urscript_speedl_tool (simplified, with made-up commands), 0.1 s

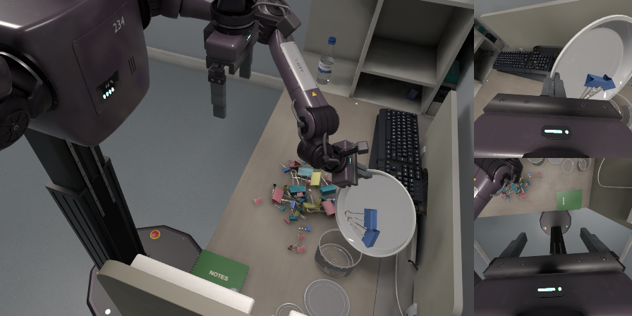R -1 392 509, 0 100 0, -36 0 -93, 110. L 360 746 609, 80 58 16, -8 36 -93, 2. Camera 1747, 1 75 66, 100 -1 0

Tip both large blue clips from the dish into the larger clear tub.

right: speedl(in_tool([-0.001, 0.004, 0.000, 0.00, 0.00, 0.00]), a=5)
right: rq_move(0)
left: speedl(in_tool([-0.011, 0.031, -0.086, 0.35, 0.46, 0.16]), a=5)
left: rq_move(255)
